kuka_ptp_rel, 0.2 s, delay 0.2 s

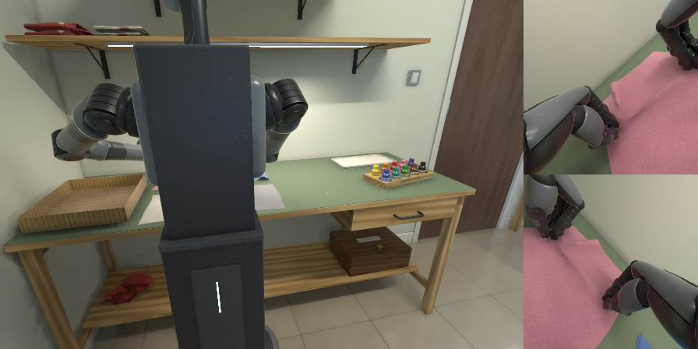R joints 48 10 -56 65 18 -59 48, 663 60 19, 0 -1 -100, 97 25 0, 0, tips 16 41 125, 24 50 125, 6 48 125, -13 47 121. L joints 43 54 -63 86 39 -43 50, 670 242 16, 0 -2 -100, -99 10 0, 0, tips 15 -35 123, 24 -48 124, 6 -47 124, -13 -48 121. Torso joints 651. Base. Camera -621 -20 489, 92 -17 -36, -19 -98 -2

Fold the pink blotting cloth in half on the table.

R: PTP_REL {A1 -0.05, A2 0.12, A3 0.10, A4 0.27, A5 0.03, A6 -0.16, A7 -0.06}
